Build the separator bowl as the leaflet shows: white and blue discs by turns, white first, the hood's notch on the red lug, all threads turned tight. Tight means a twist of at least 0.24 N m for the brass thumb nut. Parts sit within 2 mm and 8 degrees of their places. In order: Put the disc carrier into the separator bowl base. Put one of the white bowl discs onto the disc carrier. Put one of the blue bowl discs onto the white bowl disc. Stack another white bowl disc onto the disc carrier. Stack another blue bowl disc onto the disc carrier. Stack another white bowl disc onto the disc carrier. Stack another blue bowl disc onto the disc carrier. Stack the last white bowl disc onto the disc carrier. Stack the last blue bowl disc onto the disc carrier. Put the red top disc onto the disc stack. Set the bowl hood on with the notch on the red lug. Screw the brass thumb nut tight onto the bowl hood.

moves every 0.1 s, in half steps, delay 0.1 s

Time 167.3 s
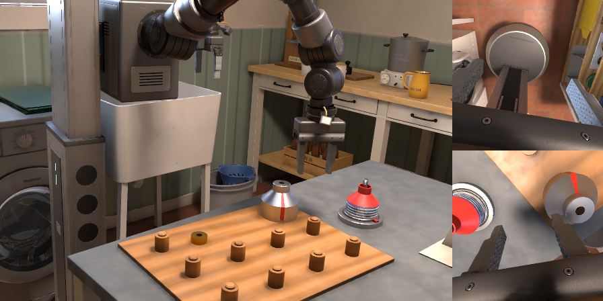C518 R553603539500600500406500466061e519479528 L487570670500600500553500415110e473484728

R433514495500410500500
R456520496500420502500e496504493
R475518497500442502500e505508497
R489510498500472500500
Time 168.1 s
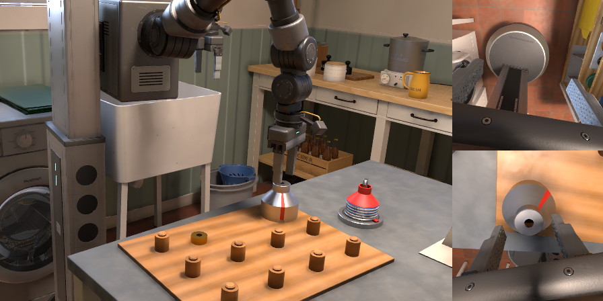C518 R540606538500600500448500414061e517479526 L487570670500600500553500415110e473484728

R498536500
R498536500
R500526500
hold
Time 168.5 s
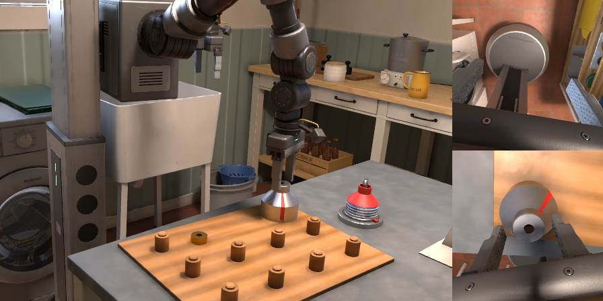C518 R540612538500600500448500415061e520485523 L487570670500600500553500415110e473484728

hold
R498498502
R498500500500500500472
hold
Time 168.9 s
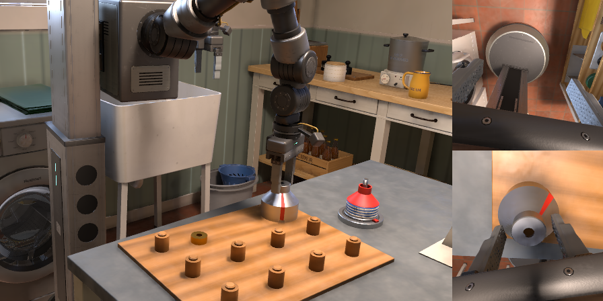C518 R539613538500600500448500415061e520485523 L487570670500600500553500415110e473484728

hold
hold
R500500502
hold
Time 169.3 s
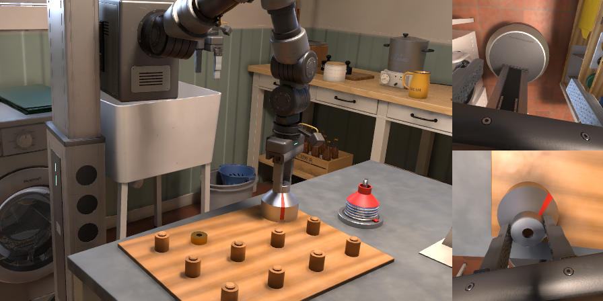C518 R539613538500600500448500415042e520485523 L487570670500600500553500415110e473484728

R502484502500498500500
R504458501
R521438503498492500500
R544428506498484500500
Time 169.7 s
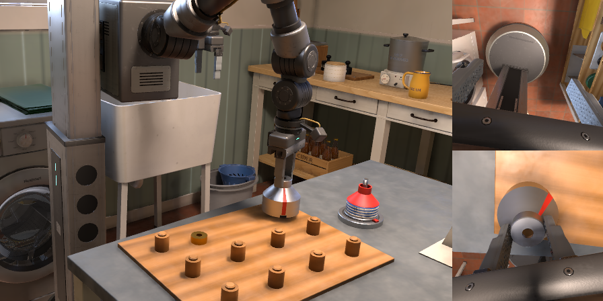C518 R541607538500600500450500413042e518479526 L487570670500600500553500415110e473484728

R570430509500478500500e499458541
R588438509500476500500e512470542
R598446509500474500500e524484542
R605448509500474498500e528490543
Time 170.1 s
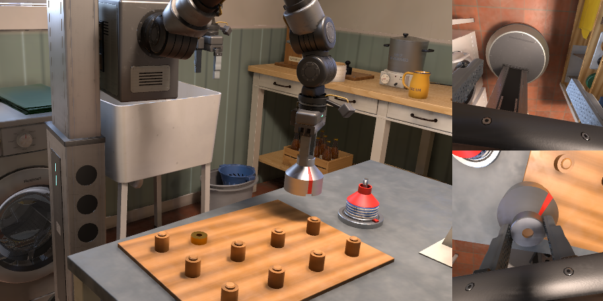C518 R558594539499600500466500406042e520473534 L487570670500600500553500415110e473484728

R603448510500476498500e532494544
R603446510500476498500e533502536
R599452510500474498500e535514527
R592468510500474498500e542520532
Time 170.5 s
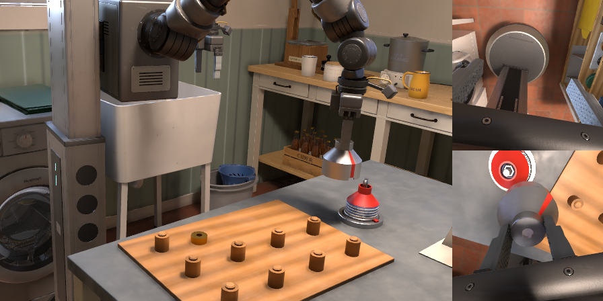C518 R579584541500600500483500401042e527473542 L487570670500600500553500415110e473484728

R576490508500476500500e544524533
R546516504500480500500e535526521
R521524503502486498500e523522509
R506512501e509510502
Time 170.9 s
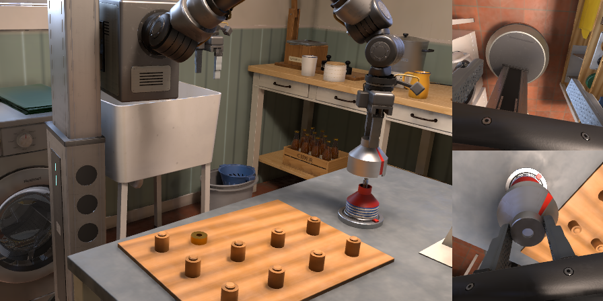C518 R591585542500600500498500400042e534478547 L487570670500600500553500415110e473484728

Re502502500
hold
hold
hold
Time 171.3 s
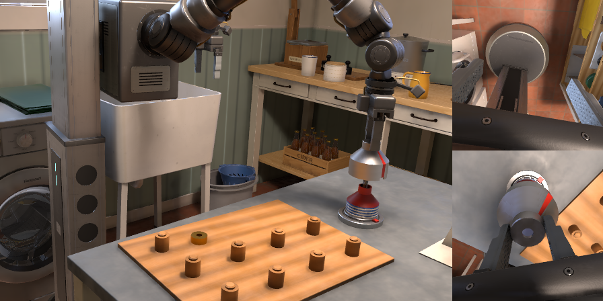C518 R591586542500600500498500400042e535479547 L487570670500600500553500415110e473484728

R499516504500498500500
R499534506
R499548506498496500500
R498554502
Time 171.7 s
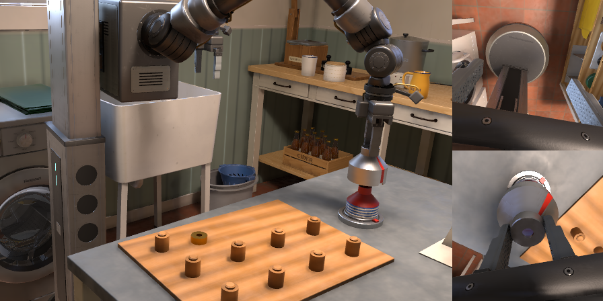C518 R591592543500600500500500400042e537482547 L487570670500600500553500415110e473484728

R498558502500498500500
R498558500
R500548500
R500538500
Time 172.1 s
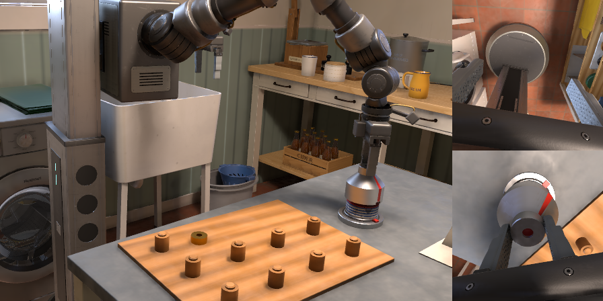C518 R591604543500600500501500400042e542490545 L487570670500600500553500415110e473484728

R498526502
R498518502
R498514500
R498514500
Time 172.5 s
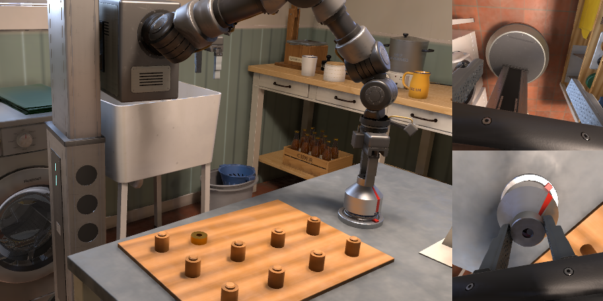C518 R591608543500600500501500400042e543493545 L487570670500600500553500415110e473484728

R498522500
R498528500
R500524498
hold
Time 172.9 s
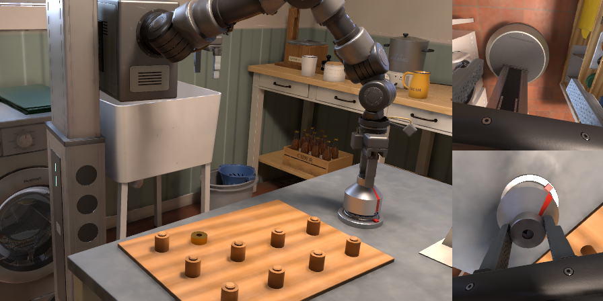C518 R591609543501600499501499400042e544494545 L486570671500600500553500415110e473484728

hold
R498514498
R498504498
R499496496
R499492496
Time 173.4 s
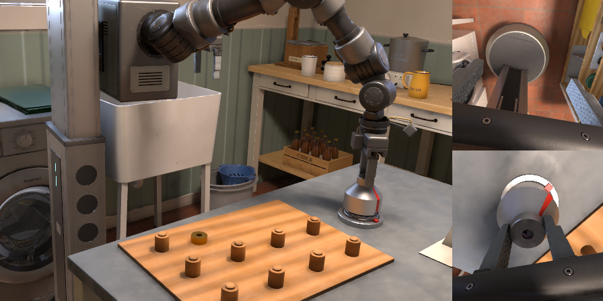C518 R591609543500600500501500400042e543493545 L487570670500600500553500415110e473484728

hold
hold
hold
hold
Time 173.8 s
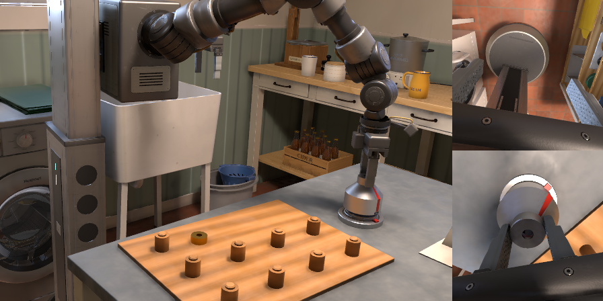C518 R591608543500600500501500400042e543493545 L487570670500600500553500415110e473484728

R498498498500502500500
R498500498500504500500
R498504498500504500500
R498508500500504500500
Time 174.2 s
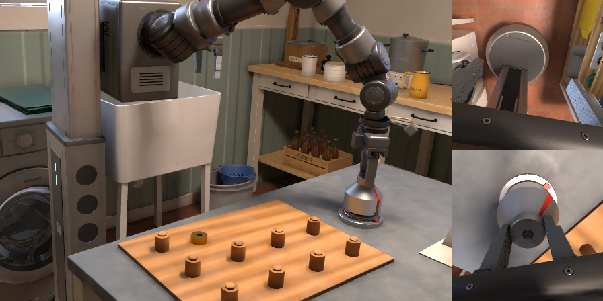C518 R591609542500600500499500400042e543494544 L487570670500600500553500415110e473484728

R498510500
R500512502
R500512502
R500510500
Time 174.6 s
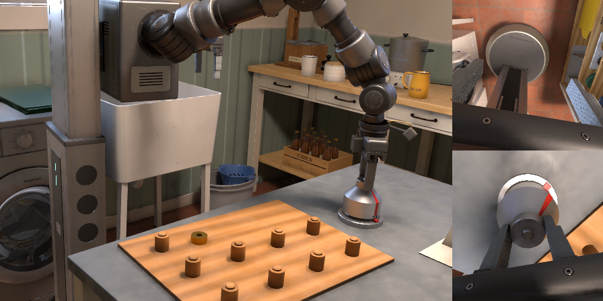C518 R590612542500600500497500400042e544496544 L487570670500600500553500415110e473484728

R498506500
R498500500
hold
hold
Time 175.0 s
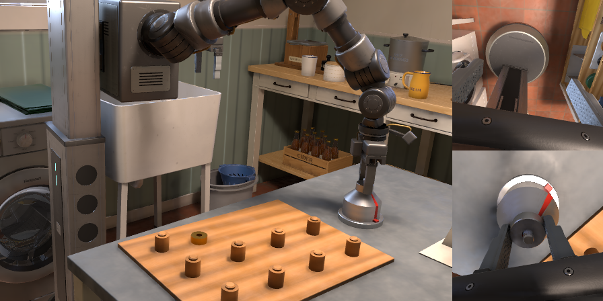C518 R590613542500600500497500400042e544496544 L487570670500600500553500415110e473484728

R500500500500500500511
hold
hold
hold
R498484498
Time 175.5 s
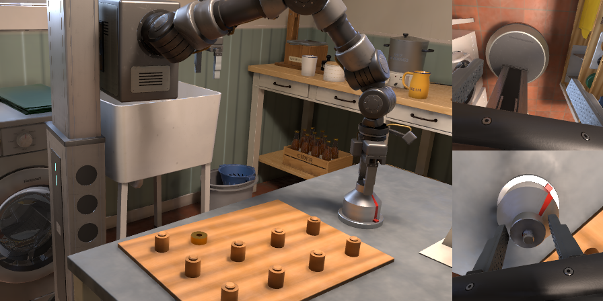C518 R591613542500600500497500400053e544497544 L487570670500600500553500415110e473484728

R496454499
R473440490500494500500
R434452472500482500500
R402476455500474500500e444450461
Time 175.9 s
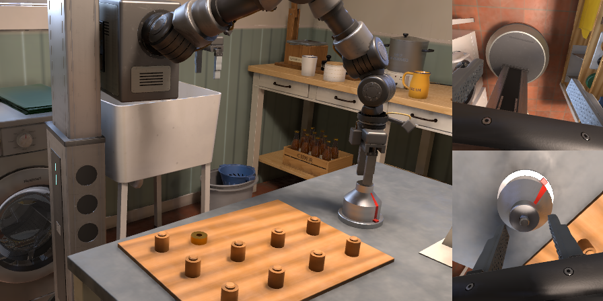C518 R585604540500600500503500400053e538488541 L487570670500600500553500415110e473484728

R387502446500470500500
R380516443500470502500
R378522441500470502500
R378518441500470502500
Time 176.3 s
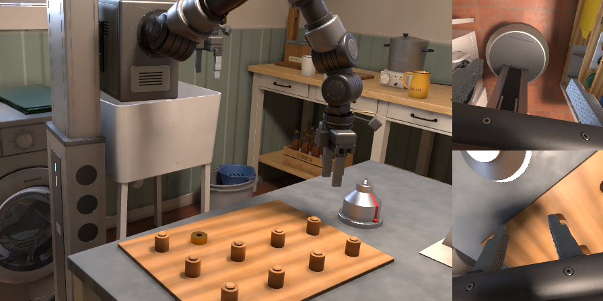C518 R560606528500600500524500403053e526481531 L487570670500600500553500415110e473484728

R377518444500470500500e457486471
R377518446498470500500
R377520444498470500500
R380520443500470502500
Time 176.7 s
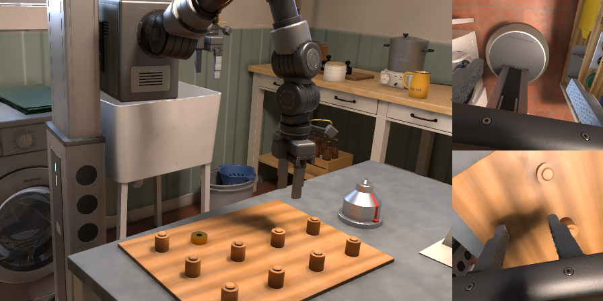C518 R535610517501600500545499411053e517479525 L487570670500600500553500415110e473484728

R378520441500470502500
R378518441500470500500
R379518443500470500500
R388520449500470502500
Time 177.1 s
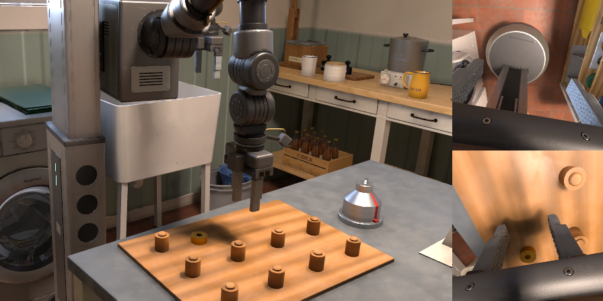C518 R510614505501600500563500422053e508482517 L487570670500600500553500415110e473484728

R402522455498470502500
R424524464498472500500
R450526477500478500500
R473522488500486500500
